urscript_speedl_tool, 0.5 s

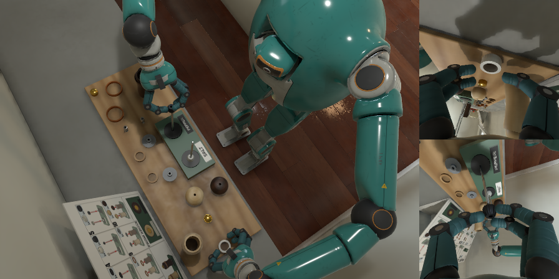R -31 806 377, 30 87 -40, 92 -14 38, 12, tips 0 -16 130, 12 17 132, -12 10 128. L 128 975 34, -23 88 42, -73 13 -67, 41, tips 0 29 129, 12 -28 131, -12 -29 130. Base. Camera 1010, 8 94 34, 100 -9 0

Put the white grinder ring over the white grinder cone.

speedl(in_tool([0.052, -0.016, 0.095, 0.01, 0.00, 0.00]), a=5) # right
rq_move(254) # right
set_thumb([0.000, 0.000, 0.000]) # right
set_index([0.000, 0.000, 0.000]) # right
set_middle([0.000, 0.000, 0.000]) # right
speedl(in_tool([0.012, 0.002, 0.024, -0.01, 0.00, 0.00]), a=5) # left
rq_move(173) # left
set_thumb([0.000, 0.000, 0.000]) # left
set_index([0.000, 0.000, 0.000]) # left
set_middle([0.000, 0.000, 0.000]) # left
set_base([0.000, 0.000, 0.000])
